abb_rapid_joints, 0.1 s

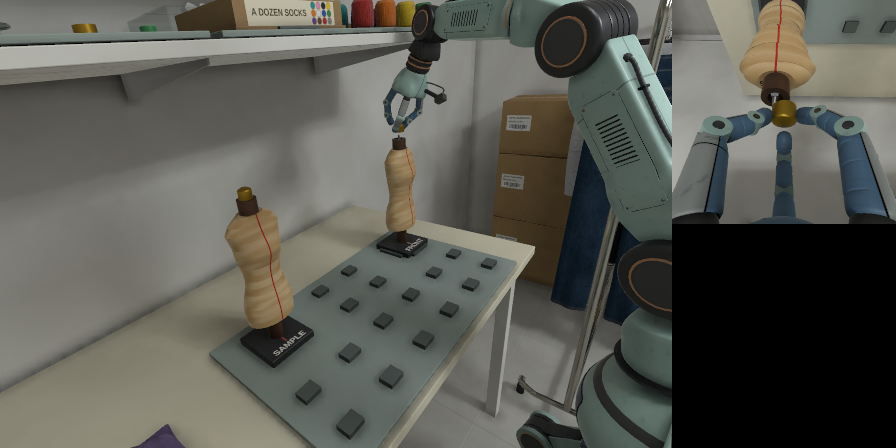R joints 15 14 61 11 69 -83, 596 -106 401, 44 3 -90, 33 92 20, 25, tips 0 -22 147, 20 11 146, -14 9 144. Torso joints 156. Base. Camera -63 650 569, 72 -55 -41, -64 -76 -10
MoveAbsJ [14.6,14.1,60.9,11.5,69.1,-83.1], vmax, fine, tool0;
g_MoveTo 25.0;
Set_thumb [0.0,-21.9,146.5];
Set_index [20.0,11.2,146.2];
Set_middle [-14.3,8.5,144.1];
Set_torso [155.7];
Set_base [0.0,0.0,0.0];

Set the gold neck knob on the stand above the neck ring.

MoveAbsJ [15.6,16.8,56.8,12.1,70.9,-84.0], vmax, fine, tool0;
g_MoveTo 9.6;
Set_thumb [0.0,-17.4,144.9];
Set_index [15.8,5.3,143.8];
Set_middle [-15.0,8.2,143.5];
Set_base [-0.1,0.2,0.0];
